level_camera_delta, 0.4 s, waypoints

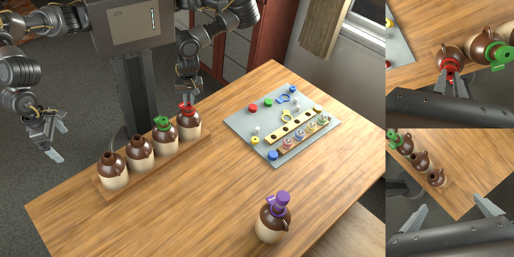R -419 844 658, 25 97 4, 14 0 -99, 110. L -16 1000 1002, 0 100 0, -99 0 -12, 17. Base. Camera 1234, 0 76 65, 100 0 0

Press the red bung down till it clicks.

R500500500 L500518501499500500500
